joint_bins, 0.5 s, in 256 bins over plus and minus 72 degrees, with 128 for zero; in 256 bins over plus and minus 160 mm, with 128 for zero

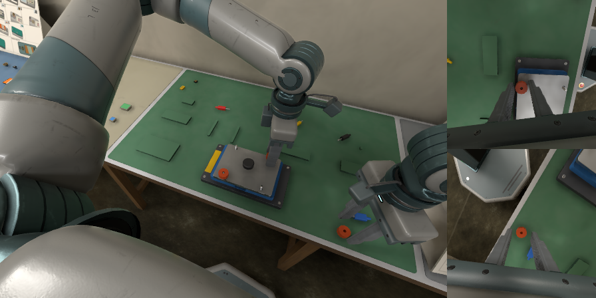R joints 103 35 -106 142 90 -77 -15, 382 -137 45, 0 0 -100, 87 49 0, 43. L joints 106 27 -109 124 96 -73 -158, 473 83 55, 0 0 -100, -95 -32 0, 33. Torso joints 576. Base. Camera 121 36 512, 54 30 -79, 48 -88 0

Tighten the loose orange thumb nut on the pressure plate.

128 128 128 128 128 128 128 85 132 126 124 127 130 132 228 67 128 128 128 128
